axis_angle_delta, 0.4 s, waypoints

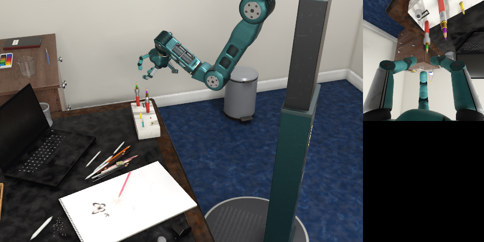R 585 -91 232, 67 0 -75, 37 87 33, 35, tips 0 -26 152, 22 13 152, -22 13 152. Base. Camera -240 1485 1145, 32 -77 -56, -93 -37 -1

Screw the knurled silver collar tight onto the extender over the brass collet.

position: 0.5 -0.9 0.0; rotation: -0.39 0.27 0.88 47.2; gripper: 3.5; thumb: 0.0 0.0 0.0; index: 0.0 0.0 0.0; middle: 0.0 0.0 0.0
base: 0.0 0.0 0.0
